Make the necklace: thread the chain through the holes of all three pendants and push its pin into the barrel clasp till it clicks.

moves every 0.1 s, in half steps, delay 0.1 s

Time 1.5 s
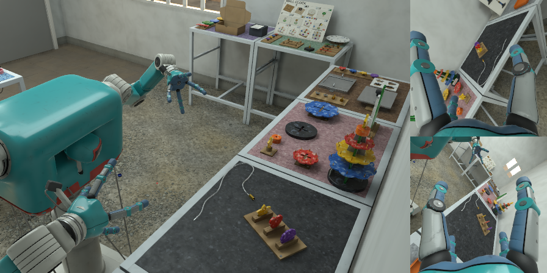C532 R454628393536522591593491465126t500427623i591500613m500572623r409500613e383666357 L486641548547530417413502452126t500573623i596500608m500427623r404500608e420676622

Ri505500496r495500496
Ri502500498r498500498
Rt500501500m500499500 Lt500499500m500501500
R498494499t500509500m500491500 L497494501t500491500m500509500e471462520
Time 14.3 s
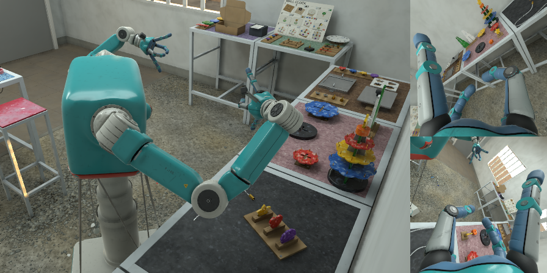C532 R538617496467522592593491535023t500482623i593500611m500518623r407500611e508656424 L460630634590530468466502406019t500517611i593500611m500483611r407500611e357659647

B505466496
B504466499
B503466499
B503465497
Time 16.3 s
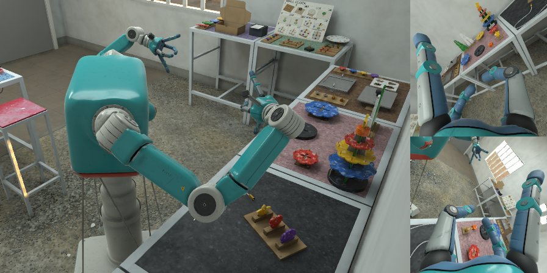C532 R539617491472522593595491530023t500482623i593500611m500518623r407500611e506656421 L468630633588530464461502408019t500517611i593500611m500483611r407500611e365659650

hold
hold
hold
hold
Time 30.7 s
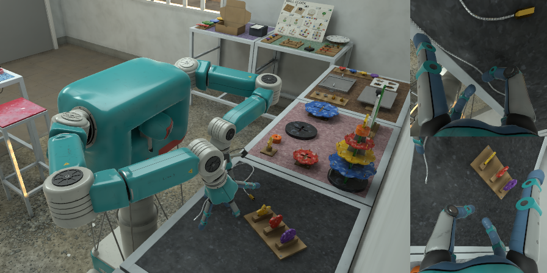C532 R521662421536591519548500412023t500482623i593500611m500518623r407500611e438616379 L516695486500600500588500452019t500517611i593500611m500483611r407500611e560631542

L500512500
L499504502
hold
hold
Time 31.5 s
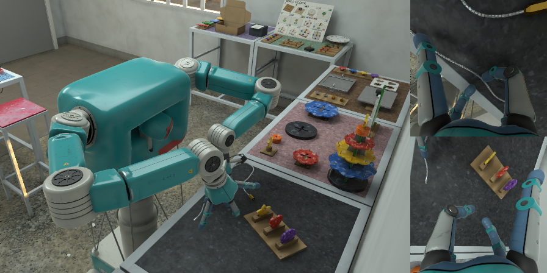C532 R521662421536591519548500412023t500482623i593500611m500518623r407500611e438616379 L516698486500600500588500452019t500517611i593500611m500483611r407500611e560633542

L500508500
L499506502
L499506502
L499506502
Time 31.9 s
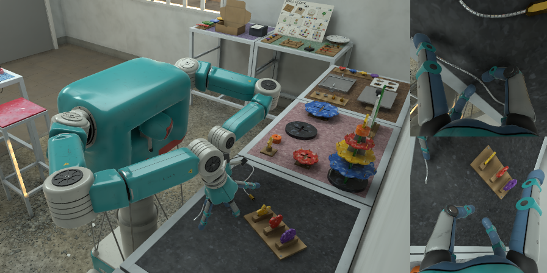C532 R521662421536591519548500412023t500482623i593500611m500518623r407500611e438616379 L516700485500600500588500452019t500517611i593500611m500483611r407500611e559634542

L499508502
L499508502
L499506502
L499498502r498500498
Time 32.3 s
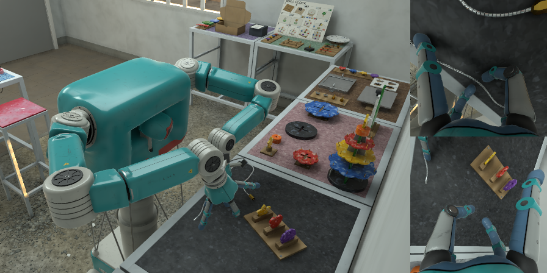C532 R521662421536591519548500412023t500482623i593500611m500518623r407500611e438616379 L516702485500600500588500452019t500516611i593500611m500484611r407500611e559635542

hold
Lr497500498
Lr497500497
Lr497500497
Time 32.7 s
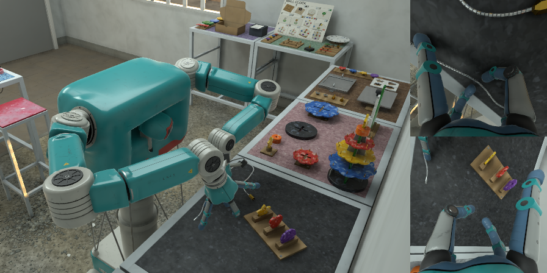C532 R521662421536591519548500412023t500482623i593500611m500518623r407500611e438616379 L516702486500600500588500452019t500516611i593500611m500484611r406500610e559635543

hold
Lt500499500i503500497m500501500
Lt500495500m500505500
hold
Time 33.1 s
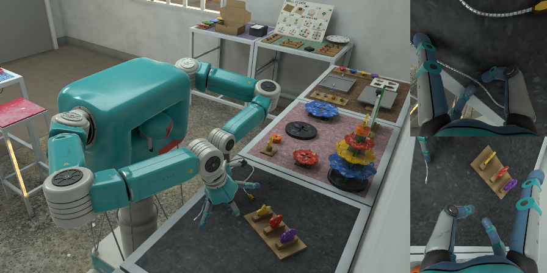C532 R521662421536591519548500412023t500482623i593500611m500518623r407500611e438616379 L516702486500600500588500452016t500515611i593500612m500485611r404500608e559635542

L498498499t500496500m500505500
Lt500496500m500505500
L497500501t500496500m500505500
L499500502t500496500m500505500
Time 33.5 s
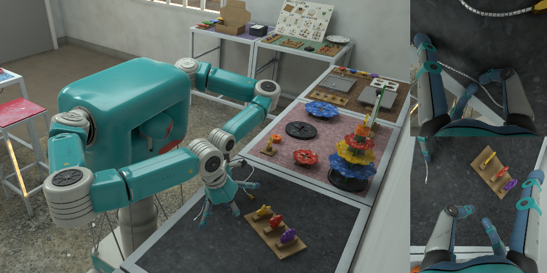C532 R521662421536591519548500412023t500482623i593500611m500518623r407500611e438616379 L516702485500600500588500452006t500510611i593500612m500490611r404500608e559635542

Lt500496500m500504500
Lt500496501m500504501
Lt500496501m500505502
Lt500495500m500506502
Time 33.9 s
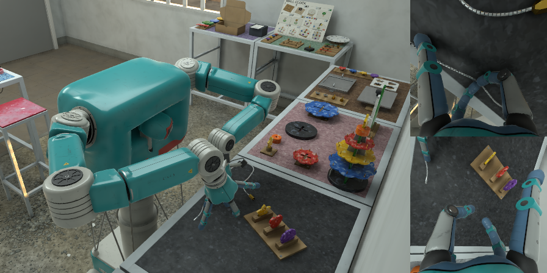C532 R521662421536591519548500412023t500482623i593500611m500518623r407500611e438616379 L516702485500600500588500452000t500505611i593500612m500494612r404500608e559635542

Lt500498498m500503498
L499502502t500494495i502500498m500507494r502500502
L500500500t500492493i499500500m500510491r505500504
Lt500491494i497500503m500511492r505500504
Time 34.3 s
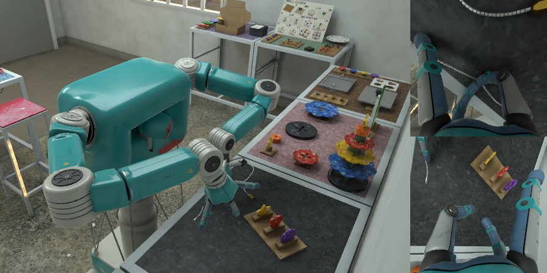C532 R521662421536591519548500412023t500482623i593500611m500518623r407500611e438616379 L516702485500600500588500452000t500505612i591500613m500495612r405500610e559635542

Li496500503r505500504
Li496500503r505500504
Li496500503r505500504
Li496500503m500512491r506500504
hold
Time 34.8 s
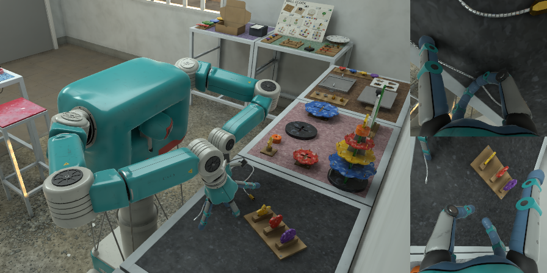C532 R521662421536591519548500412023t500482623i593500611m500518623r407500611e438616379 L516702485500600500588500452000t500504613i588500615m500494613r411500614e559635542

L499498502
L499494502r506500504
L499486502
L499474502497502501500i497500502r506500504
L497460501495502504500r506500503
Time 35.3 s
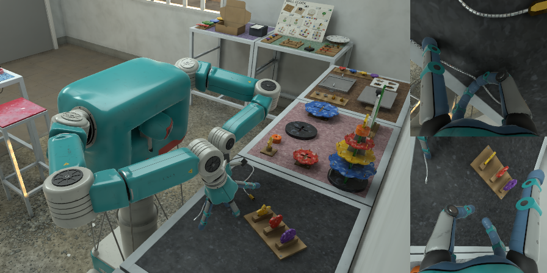C532 R521662421536591519548500412023t500482623i593500611m500518623r407500611e438616379 L516700485500600500588500452000t500504613i586500617m500494613r415500617e560633543

L497448501492502505500r506500503
L499436502489504507500r506500503
L499426502488504509500i499500500r505500502
R500498504 L499422502485504509500
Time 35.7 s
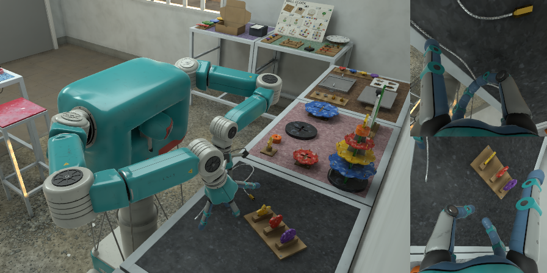C532 R521662421536591519548500412023t500482623i593500611m500518623r407500611e438616379 L516688486495600493587501450000t500504613i584500618m500494613r422500621e562627548

R505500508 L500418500484504511500i498500501r502500501
R515506518 L502418501484506511500i496500502
R523514531 L506420501484506511500i495500502
R532518540 L514426499484504511500
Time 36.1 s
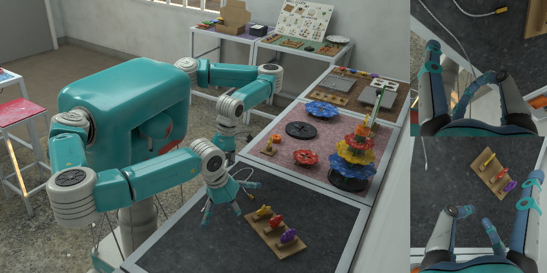C532 R524663424535591519548500412023t500482623i593500611m500518623r407500611e442617381 L516671485487597481585501447000t500504613i581500620m500494613r425500622e563620557

R538522549500502500500 L522430499484504511500i496500502
R541524551 L533438499485506509500
R543526552 L543444498485506509500
R542524554 L550450495487504511500
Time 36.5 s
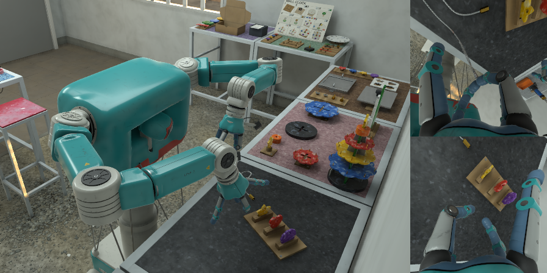C532 R532669434535592519547500412023t500482623i593500611m500518623r407500611e454620387 L522657485479593471582500443000t500504613i576500622m500494613r425500622e564618567

R540524553501502498500e549514535 L554452496487504511500
R536526548e543514533 L554454496488504509500
R532528540e540514534 L551458496486504508500
R523530528 L543462496489502507500
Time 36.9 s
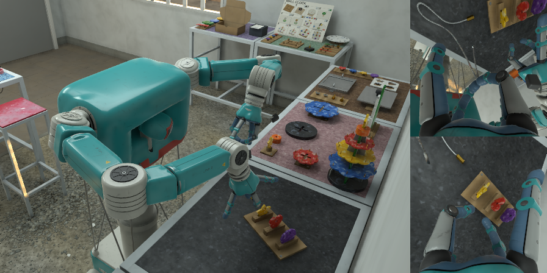C532 R542676446536591519546500411023t500482623i593500611m500518623r407500611e464624394 L535646483471587461580500440000t500504613i576500622m500494613r425500622e564618573

R511530516 L534468498492502505500
R503526507 L524478499493502503500
R499516502 L517484499
R498506503 L509490501497500501500
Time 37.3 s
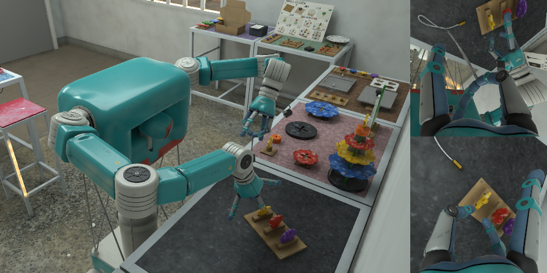C532 R544681448536591519546500411023t500482623i593500611m500518623r407500611e466627396 L541641483468584457579500439000t500504613i576500622m500494613r425500622e563618575

R499500502
hold
hold
hold
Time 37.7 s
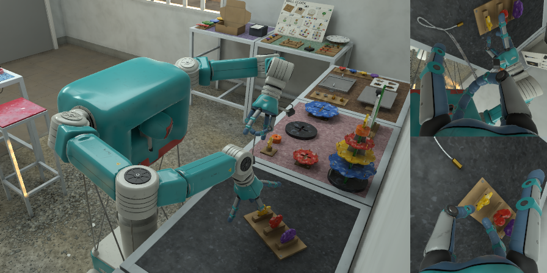C532 R544682448536591519546500411023t500482623i593500611m500518623r407500611e466627396 L542641483467584457579500439000t500504613i576500622m500494613r425500622e563618575

hold
hold
hold
hold
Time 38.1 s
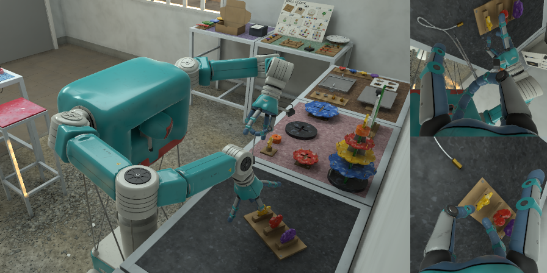C532 R544682448536591519546500411023t500482623i593500611m500518623r407500611e466627396 L542641483467584457579500439000t500504613i576500622m500494613r425500622e563618575

hold
hold
hold
hold
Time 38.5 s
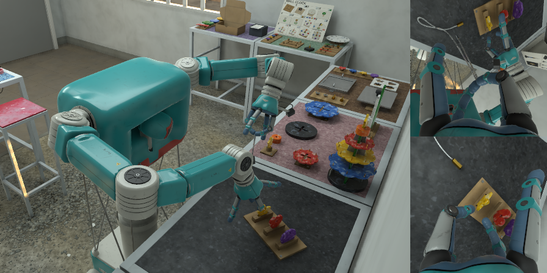C532 R544682448536591519546500411023t500482623i593500611m500518623r407500611e466627396 L542641483467584457579500439000t500504613i576500622m500494613r425500622e563618575

hold
hold
hold
hold
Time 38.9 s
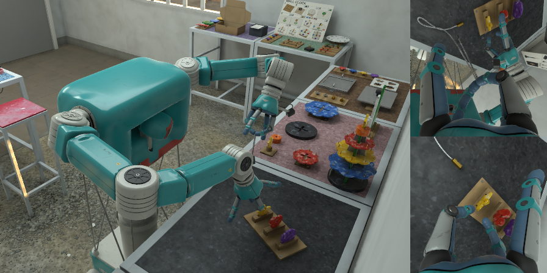C532 R544682448536591519546500411023t500482623i593500611m500518623r407500611e466627396 L542641483467584457579500439000t500504613i576500622m500494613r425500622e563618575

hold
hold
hold
hold
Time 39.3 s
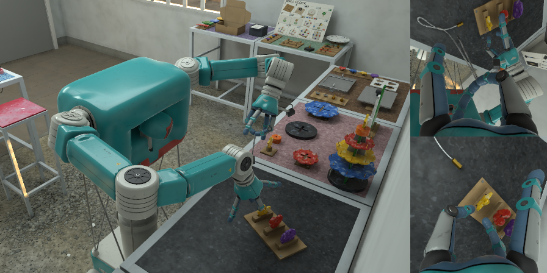C532 R544682448536591519546500411023t500482623i593500611m500518623r407500611e466627396 L542641483467584457579500439000t500504613i576500622m500494613r425500622e563618575

R499502502
R502508504
R507516504
R509522505
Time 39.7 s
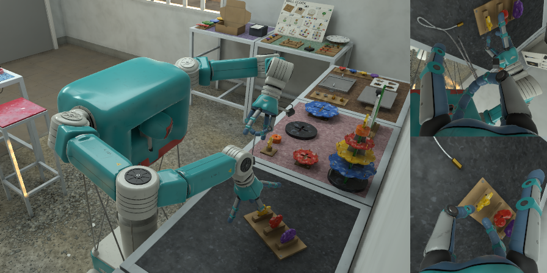C532 R545684449536591519546500411023t500482623i593500611m500518623r407500611e466629397 L542641483467584457579500439000t500504613i576500622m500494613r425500622e563618575

R509526505
R509526505
R507518504
R503510502
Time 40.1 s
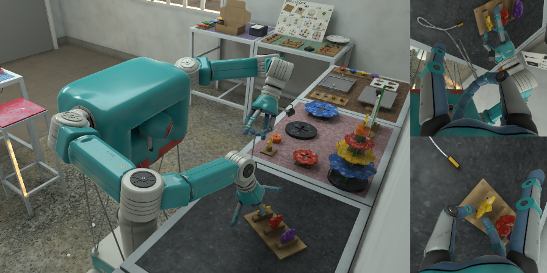C532 R547690449536591519546500411023t500482623i593500611m500518623r407500611e468632399 L542641483467584457579500439000t500504613i576500622m500494613r425500622e563618575

hold
hold
R499498502
Rt500504500m500495500
